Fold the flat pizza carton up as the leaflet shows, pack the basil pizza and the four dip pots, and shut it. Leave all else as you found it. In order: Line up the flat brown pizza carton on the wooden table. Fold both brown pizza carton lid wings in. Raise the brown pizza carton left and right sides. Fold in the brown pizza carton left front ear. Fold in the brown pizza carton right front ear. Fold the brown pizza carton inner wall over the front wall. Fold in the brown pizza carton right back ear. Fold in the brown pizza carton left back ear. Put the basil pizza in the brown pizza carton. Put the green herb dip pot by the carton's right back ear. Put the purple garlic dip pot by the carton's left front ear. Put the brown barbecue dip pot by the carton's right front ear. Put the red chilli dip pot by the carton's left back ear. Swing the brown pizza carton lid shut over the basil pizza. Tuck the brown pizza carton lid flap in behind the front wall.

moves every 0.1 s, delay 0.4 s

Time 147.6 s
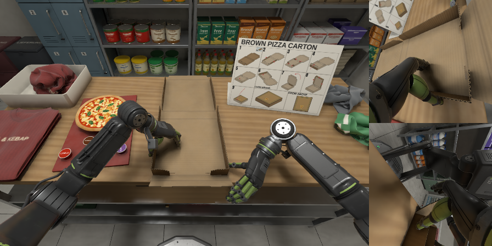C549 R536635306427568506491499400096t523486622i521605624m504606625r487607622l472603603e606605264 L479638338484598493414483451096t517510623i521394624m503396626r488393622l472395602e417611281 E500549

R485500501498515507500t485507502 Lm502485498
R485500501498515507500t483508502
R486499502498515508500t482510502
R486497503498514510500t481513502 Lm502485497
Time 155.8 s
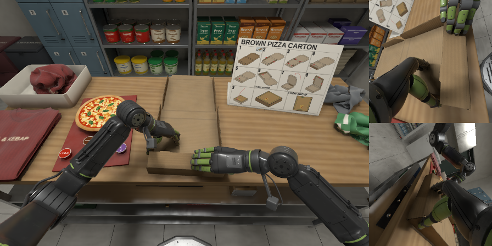C549 R521631316470585543405472490096t517488623i521605624m504609625r487606621l472605602e605612246 L479638339485599493414483451096t512512622i521394624m504393625r488393622l472395602e417611281 E500549

Rt497521504m497491502 Lt508495502
Lt508496502
Rm498490501 Lm503506502
Rt496521504
Rt496520504
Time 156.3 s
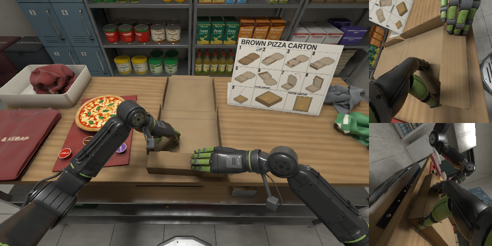C549 R521631316470585543405472490096t516487623i521605624m504608625r488607621l472605602e605612246 L479638339484599493414483451096t512511622i521394624m504393625r488393622l472395602e417611281 E500549

Lm503505503
Rm498490502
Rm498490502
Rt496520504
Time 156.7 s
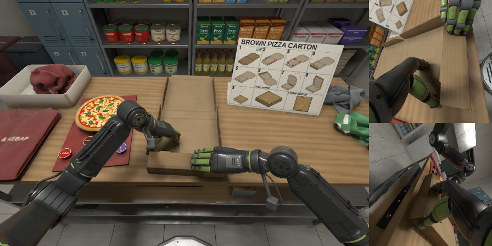C549 R521631316470585543405471490096t516487623i521605624m504607625r488607621l472605602e605612246 L479638339484598493415483451096t512514622i521394624m504393625r488393622l472395602e417611281 E500549

Rm498489502
Rt495520504 Lm503506502
hold
Rm499489502
hold
Rt495520504 Lm503506501
hold
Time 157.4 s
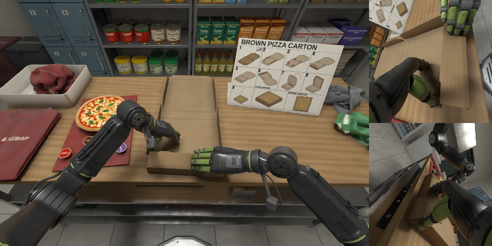C549 R520631316470585543405471490096t515486623i521605624m503607625r488607621l472605602e604612246 L479638339484599493414483451096t512513622i521394624m504393626r488393622l472395602e417611281 E500549

hold
Rm499489501
hold
Lm503507502
Rt495520504
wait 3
R497500506492502500500
R497499510484503501500 Lt507494501
R497498512481503502500t495520504 Lm503508502
R497499512481504502500m499491502
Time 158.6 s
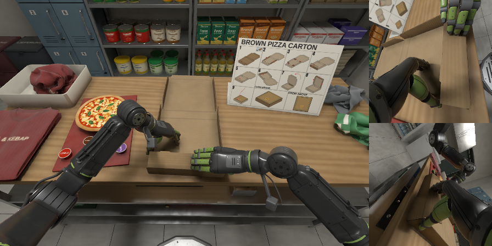C549 R520631316470585543405471491096t515486622i521605624m504606625r488607621l472605602e604612245 L479638339484598493415483451096t512514622i521394624m504393625r488393622l472395602e417611281 E500549

R496501511481507500500
R496502511482509498500m499494501
R497503511484510497500t496520504m499496501
R497504511485511497500m498497501 Lt507496502
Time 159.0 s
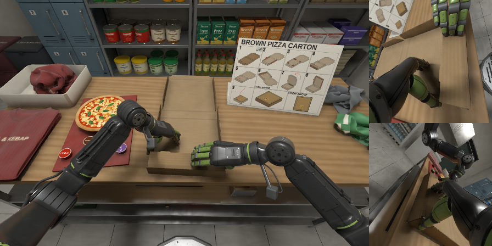C549 R521630318469592522405467502096t515486622i521605624m504603626r488607621l472605602e602612253 L479638339484599493414483451096t512511622i521394624m504394625r488393622l472395602e417611281 E500549

R496503508490507498500t497519504m498498501 Lm502507503
Rm498498501
Rt498519504m498499500
Rt498518504m498500500
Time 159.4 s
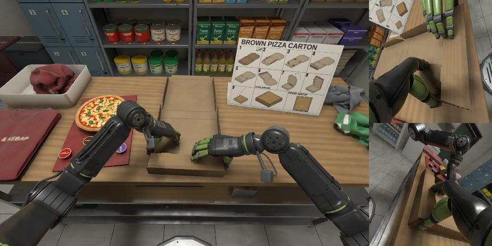C549 R521631321473596504406473523096t513486622i521605624m505602626r488607621l472605602e600612260 L479638339485599493414483451096t512512621i521394624m504394625r488393622l472395602e417611281 E500549

Lm502506502
Rm500501500 Lm502506502
Rt498517504m501502500
Rm501503500 Lm502505502
